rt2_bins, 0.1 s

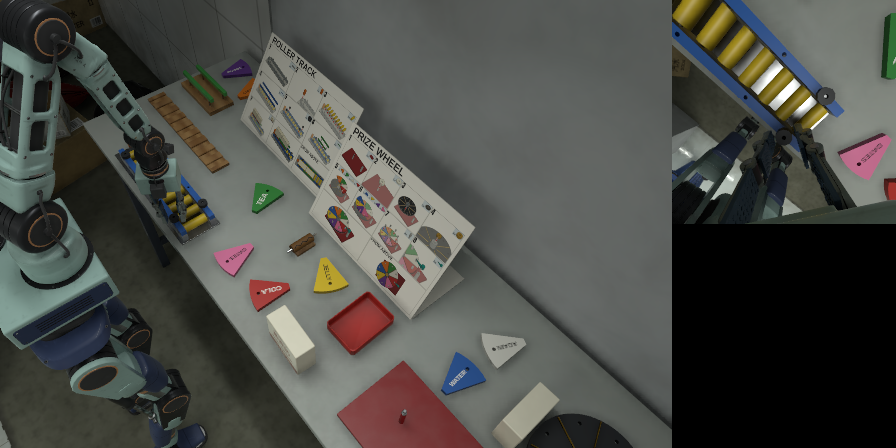R 311 87 76, 0 0 -100, 86 -50 0, 34. Base. Camera 100 -856 1223, 37 46 -80, 79 -62 1

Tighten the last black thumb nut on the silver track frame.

0 128 129 128 127 126 173 192 128 128 128
